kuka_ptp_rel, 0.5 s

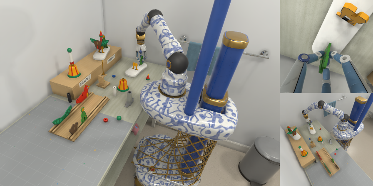R joints 47 59 -7 69 3 56 -41, 413 -449 56, -8 1 -100, 98 -18 -8, 3, tips 0 -13 147, 6 4 146, -7 4 145. Torso joints 531. Base. Camera -36 857 766, 25 -75 -61, -93 -36 6

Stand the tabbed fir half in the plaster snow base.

PTP_REL {A1 -0.01, A2 -0.03, A3 0.00, A4 0.06, A5 0.00, A6 -0.03, A7 0.00}
GRIP(12.4)
SET_thumb({thumb_x 0.0, thumb_y -10.3, thumb_z 2.5})
SET_index({index_x 7.1, index_y 6.0, index_z 1.4})
SET_middle({middle_x -6.2, middle_y 6.1, middle_z 1.4})
